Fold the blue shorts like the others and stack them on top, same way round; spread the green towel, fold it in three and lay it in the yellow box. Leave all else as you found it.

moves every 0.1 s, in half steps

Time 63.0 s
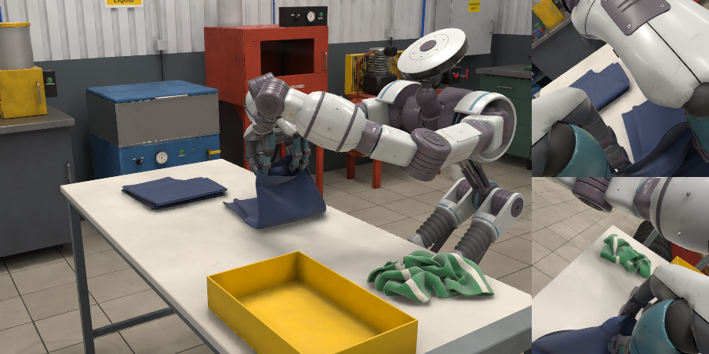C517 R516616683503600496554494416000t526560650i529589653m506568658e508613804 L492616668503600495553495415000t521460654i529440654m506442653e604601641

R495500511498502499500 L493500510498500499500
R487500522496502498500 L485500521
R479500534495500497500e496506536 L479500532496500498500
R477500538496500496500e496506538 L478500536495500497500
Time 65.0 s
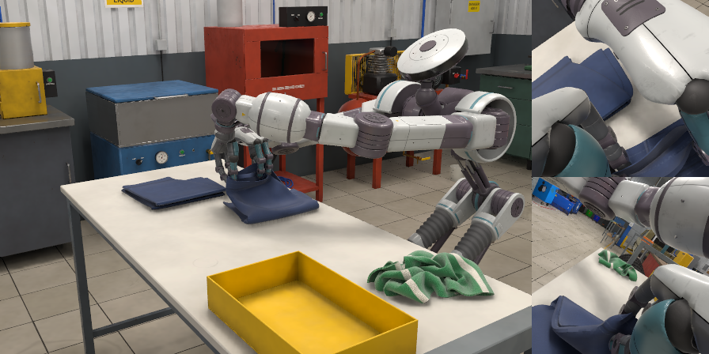C517 R489636725521593468549462422000t527562650i529589653m506568658e514636848 L466636710518595473551468420000t521460654i529440654m506442653e574595680

R478542536492500494500 L478540536490502497500e479482550
R482542531491500496500 L481538533492500498500e479496547
R485540526491500496500 L483538525493500496500e483508547
R486534520494500495500 L485536521493500496500e480510548
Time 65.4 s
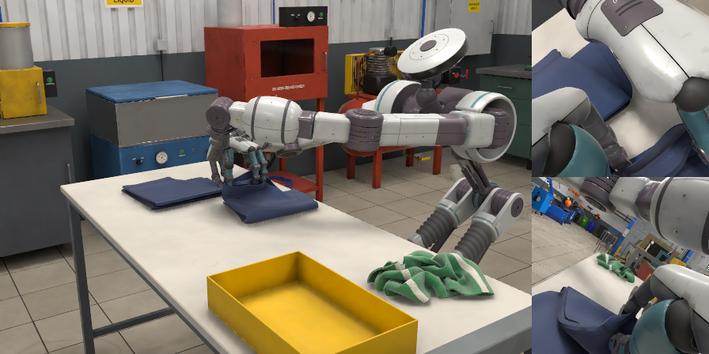C517 R486644731524589462548455425000t527562649i529589653m506568658e518641855 L462644716520593468549462422000t521460654i529440654m506442653e570593691

R490530515494500495500 L487532521495500497500
R492528512494500495500 L489528517495500497500
R495524511495500497500 L494524513495500497500
R496520507496500498500 L494520513
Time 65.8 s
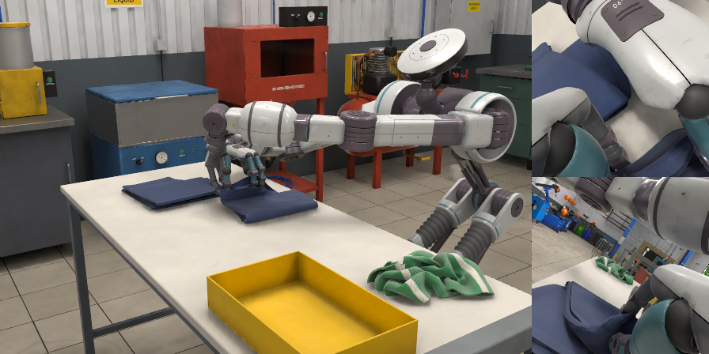C517 R484649734527587458547451427000t527563649i529589653m506568658e520645856 L460649719523591465549458423000t521460654i529440654m506442653e567596700

R497510505 L496510504
hold
hold
hold
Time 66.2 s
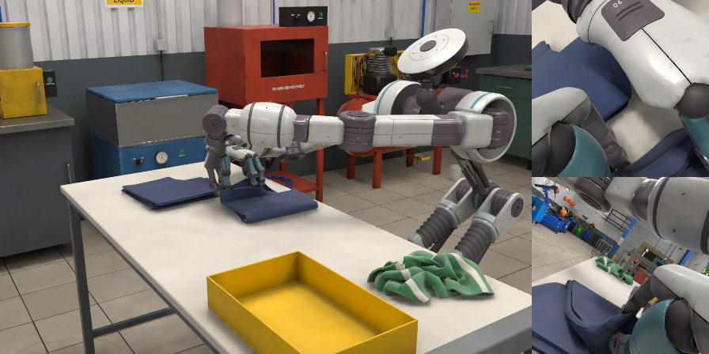C517 R484650734527587458546450427000t527563649i529589653m506568658e520646857 L460650720522591465549458423000t521460654i529440654m506442653e567597701

hold
R496502507 L496502507
R492504512 L492504512
R490506515 L490506515
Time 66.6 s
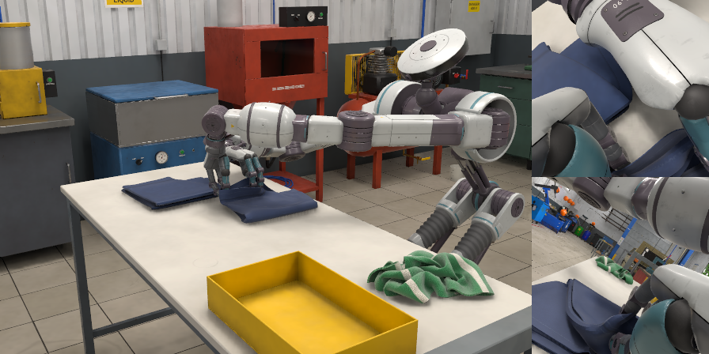C517 R483651735527587458547450427000t527563649i529589653m506568658e520646857 L459651721522591465549458423000t521460654i529440654m506442653e566597703

R492506516 L491506513
L496504509
R498500504
R500498500
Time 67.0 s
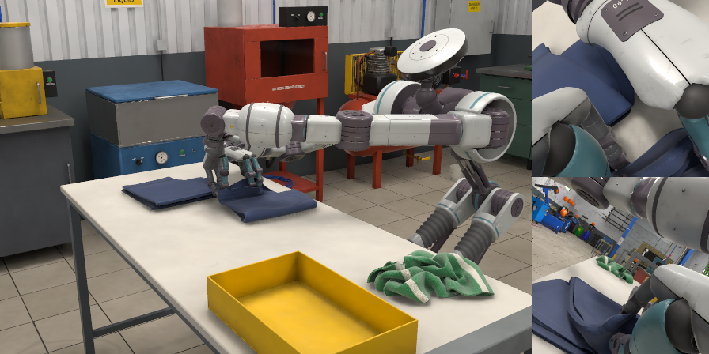C517 R482651737527587458546450427000t527563649i529589653m506568658e521646858 L458651723522591465549458423000t521460654i529440654m506442653e565597707

hold
hold
Rt497511494m500486492 Lt503471490i500514493m500504497
R499500502502500501500t496493500i500496500m500500496 L497498501502500501500t502486495i501499499m499491500
R499498502504500502500t495473504i500497501m500514497 Lt501503499i501481501m500482501
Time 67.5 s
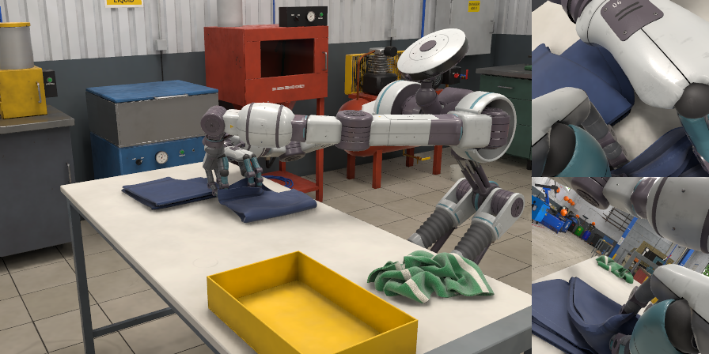C517 R482651737527587459547451427000t526562649i529589654m505568657e521646858 L458651723522591465549459423000t521458653i529438654m506439653e565597707

R499498502504502502500t495468504m501516498 L498498504504500502500t501511500i501477500m500479501
R498498504505502503500t495469503m501518499 L497500505t500515501i500479499m500482500
R496500504t498485501m500509500 L498500504503500504500t500509501i500489500m500489501
R496498504503500504500t500496500 L497498505503500504500i500497500
